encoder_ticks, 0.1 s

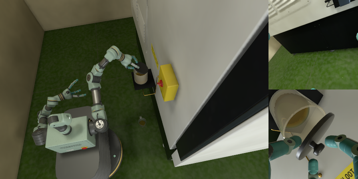R joints 104 -6 48 83 39 116 143, 439 -547 956, 1 -63 -78, 2 -78 63, 44, tips 0 -30 147, 26 15 147, -26 15 147. L joints 48 24 -35 140 74 -81 136, 431 -42 786, 45 -87 -22, -89 -46 1, 142, tips 0 82 147, 71 -41 147, -71 -41 147. Torso joints 16. Camera -369 -455 1937, 52 -4 -86, -17 -98 -6
3227,1985,2599,2989,2488,3369,3672,44,0,-30,147,26,15,147,-26,15,147,2594,2317,1644,3645,2890,1126,3596,142,0,82,147,71,-41,147,-71,-41,147,16

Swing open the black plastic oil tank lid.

3207,2025,2553,2971,2555,3323,3689,48,0,-32,147,28,16,147,-28,16,147,2594,2317,1644,3646,2890,1125,3597,142,0,82,147,71,-41,147,-71,-41,147,16
